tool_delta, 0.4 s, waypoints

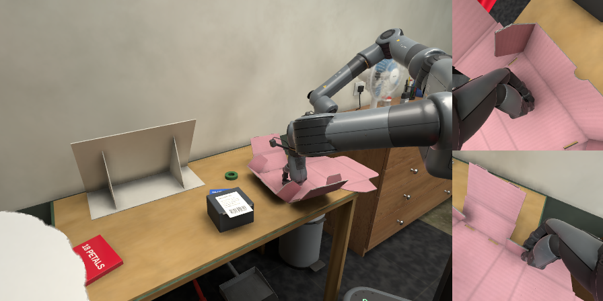R 308 525 1118, -14 92 -36, -42 27 86, 0, tips 16 38 123, 24 52 125, 6 52 124, -13 40 60. L 213 568 939, -22 80 56, -30 -60 74, 0, tips 16 -37 123, 24 -48 123, 6 -45 121, -13 -51 121. Base. Camera 592, -1 41 91, 100 3 0

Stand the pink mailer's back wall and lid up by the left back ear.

R536498493500492502500t503522490i499486494m500490494r500501498 L501496507500500500501t501496499i500497501m500492503r500500500 B500500499
